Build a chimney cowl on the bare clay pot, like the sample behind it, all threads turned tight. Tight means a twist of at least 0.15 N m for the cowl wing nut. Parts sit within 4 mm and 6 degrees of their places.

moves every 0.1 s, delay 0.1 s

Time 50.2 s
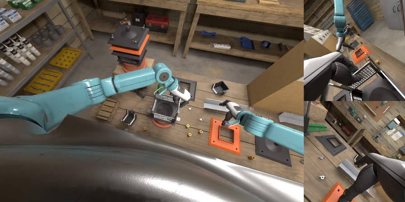C561 R598654313501600507518493598096t515488623i521606624m504606625e627566235 L536640321505600496403505523000t516462624i524448626m507447625e443590308

L500530499500501501500
L500528500
L500522500
L500514500
L500506500
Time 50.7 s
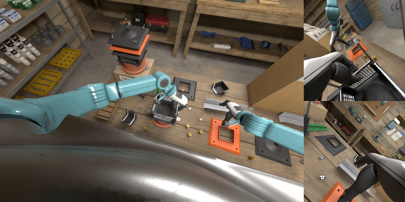C561 R598654313501600507518493598096t515488623i521606624m504606625e627566235 L536653321504600496403505524000t516462624i524447626m507447625e447593304

hold
hold
R501478500 Lt501492497i499504498m499504498
R501456500 L500498500t500497499i500501499m500501499
R501447500 L500496500t500501500i500499500m500499500
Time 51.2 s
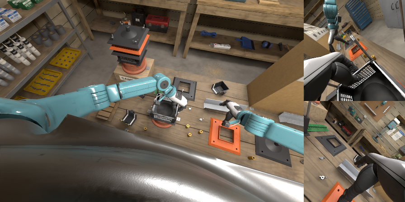C561 R598651313501600507518493598096t515488623i521606624m504606625e627564234 L536654321504600496403505524000t516462624i524447626m507447625e447594304

R501448500 L500494500t500501500i500499500m500499500
R501447501 L500485500t500502500i500498500m500498500
R501447501 L500472501t500502500i500497500m500498500
R501447500 L499459501t500506500i500493500m500494500e491487514
R500451500 L499449500t500508500i499489500m500491500
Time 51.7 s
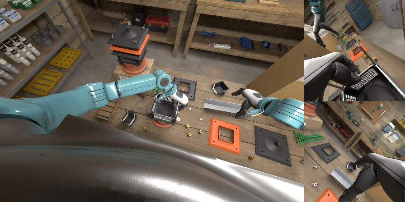C561 R599622313501600507518493598096t515488623i521606624m504606625e632551227 L536648321504600496403505524005t515464625i525445626m507444625e445592305

R500469500 L499445500t500506500i499491500
L497447501500499500500i500495500
L485462506500492500500i500499500
L471479512500485500500
L463491515500481500500
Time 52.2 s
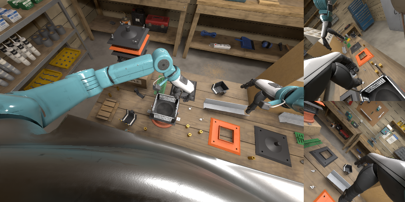C561 R599609313501600507518493598096t515488623i521606624m504606625e633546225 L533622322504600497402505519021t515471625i524435626m507436625e439585313

L461494515500480500500
L462494515500480500500
L463495515500481500500
L462495516500481500500
L462495516501480500500
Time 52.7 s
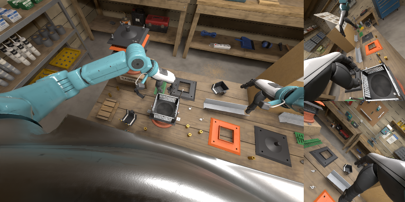C561 R599609313501600507518493598096t515488623i521606624m504606625e633546225 L513618330505600499401505484021t515471625i524435626m507435625e419584308

L462494515501480500500
L463495515500481500500
L463495515500481500500
L462495515500480500500
L462495515501480500500
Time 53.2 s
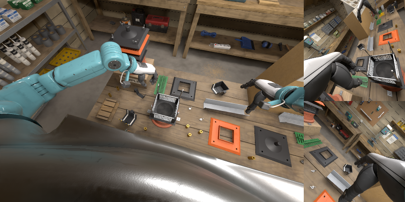C561 R599609313501600507518493598096t515488623i521606624m504606625e633547225 L493615338506600502414506450021t515471625i524435626m507435625e402580301

L462495515501481501500
L462495515501481501500
L462494516500480500500
L463494516500480500500
L463495515501480501500
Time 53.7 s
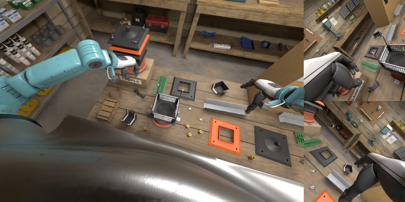C561 R599609313501600507518493598096t515488623i521606624m504606625e633547225 L473612346505600505437507422021t515471625i524435626m507435625e389574294

L463495515501481501500
L465495514500482501500
L477497510500488500500
hold
hold
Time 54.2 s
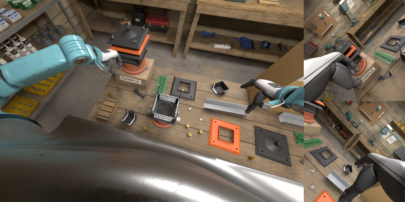C561 R599609313501600507518493598096t515488623i521606624m504606625e633547225 L455609353503600506464507407021t515471625i524435626m507435625e383568289

hold
hold
R500503500e500503501 L500503500e500502501
R500508501e500511500 L500509500e500508501
R500515501e500520500 L500515500e501517501
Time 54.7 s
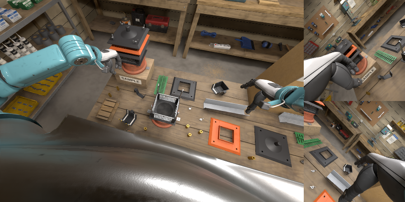C561 R599609313501600507518493598096t515488623i521606624m504606625e633546225 L455609353503600507465507407021t515471625i524435626m507435625e382567289

R500521500e500527499 L500520500e501523501
R500525500e500530499 L500525500e501526501
R500529500e500531500 L500529500e501528500
R500527500e500529500 L501528500500500500500e501527500
R500525500e500527500 L500525500e501525501
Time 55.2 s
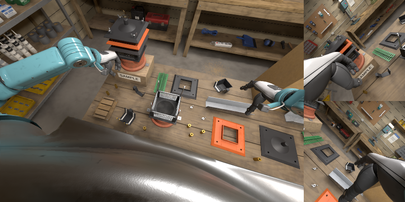C561 R599610311501600507518493598096t515488623i521606624m504606625e633549223 L454610351502600507465507407021t515471625i524435626m507435625e382569287

R501523500e501525500 L500523500e500523501
R500523500e501525501 L500522500e500523502
R500523500e501525501 L500523500e500523502
R500523500e501525501 L500524500e500523502
R500523500e501525501 L500524500e500523502
